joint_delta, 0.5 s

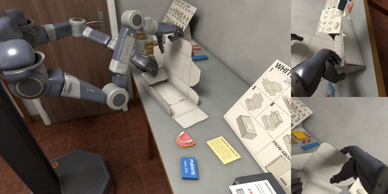R joints 3 61 -13 89 1 -88 12, 659 -158 256, 42 -1 -91, 91 -3 42, 89, tips 15 -5 125, 24 99 125, 7 99 126, -10 40 66, -22 39 59. L joints 21 82 -97 83 48 -31 2, 606 -57 64, 58 -2 -81, -25 95 -20, 41, tips 15 -19 124, 21 -77 126, 4 -73 125, -13 -74 122, -28 -76 109. Torso joints 535. Base. Camera 163 -815 598, 37 69 -62, 87 -49 -3

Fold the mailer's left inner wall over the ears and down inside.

R500500500499500500500499t500500500i501499501m500500500r500500500l500500500 L460569453390927502086492t500494499i500504500m500500500r500503500l500503500 B500500500
